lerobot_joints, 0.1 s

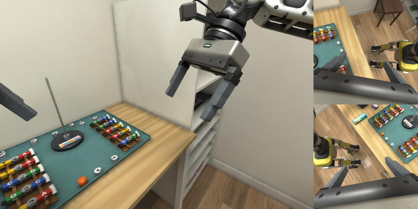R joints 144 62 -115 108 -36 84 -49, 349 -188 329, -4 51 -86, 100 9 0, 110. L joints 130 51 -97 109 -41 78 -34, 349 103 329, -4 -51 -86, -100 8 0, 110. Torso joints 329. Base. Head -22 26. Camera 126 -34 452, 83 -33 -45, -37 -93 0
{"right_j1.pos": 144.1, "right_j2.pos": 61.6, "right_j3.pos": -115.4, "right_j4.pos": 107.9, "right_j5.pos": -36.4, "right_j6.pos": 84.3, "right_j7.pos": -48.6, "right_grip.pos": 100, "left_j1.pos": 129.7, "left_j2.pos": 51.4, "left_j3.pos": -97.4, "left_j4.pos": 109.5, "left_j5.pos": -41.1, "left_j6.pos": 78.1, "left_j7.pos": -34.1, "left_grip.pos": 100, "t1.pos": 328.7, "forward.pos": 0.0, "left.pos": 0.0, "turn_left.pos": 0.0, "pan.pos": -21.5, "tilt.pos": 26.5}

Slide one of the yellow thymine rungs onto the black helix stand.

{"right_j1.pos": 144.2, "right_j2.pos": 61.7, "right_j3.pos": -115.4, "right_j4.pos": 108.0, "right_j5.pos": -36.4, "right_j6.pos": 84.3, "right_j7.pos": -48.5, "right_grip.pos": 100, "left_j1.pos": 129.7, "left_j2.pos": 51.4, "left_j3.pos": -97.4, "left_j4.pos": 109.6, "left_j5.pos": -41.1, "left_j6.pos": 78.1, "left_j7.pos": -34.1, "left_grip.pos": 100, "t1.pos": 328.7, "forward.pos": 55.6, "left.pos": 0.0, "turn_left.pos": 0.0, "pan.pos": -21.5, "tilt.pos": 26.5}
